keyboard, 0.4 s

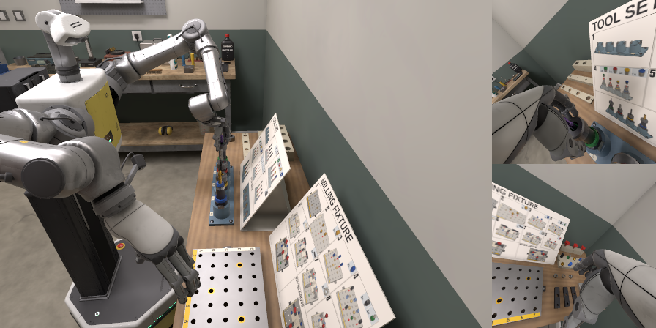R -143 441 322, 0 100 0, 86 0 -51, 104, tips 9 -10 133, 25 112 135, 7 113 135, -11 113 131. L -99 579 1033, 1 100 -1, -39 0 -92, 48, tips 13 -18 134, 25 -83 135, 6 -83 136, -12 -83 131. Base. Camera 735, 0 55 84, 100 0 0

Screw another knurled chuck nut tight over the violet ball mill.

L> q48
